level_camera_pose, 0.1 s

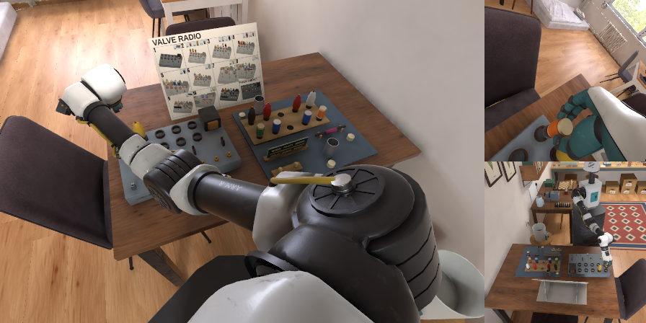R -390 543 534, 1 100 -1, -69 1 72, 22, tips 15 26 124, 24 63 125, 6 63 126, -10 43 56, -22 42 51. Base. Head -49 53. Camera 698, 2 81 59, 100 -2 0
R402636384501600499431501572022t500500500i500500500m500500500r500500500l500500500 B500500500 E500500

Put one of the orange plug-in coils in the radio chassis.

R402643384499600500430499572008t501519494i498492497m499490496
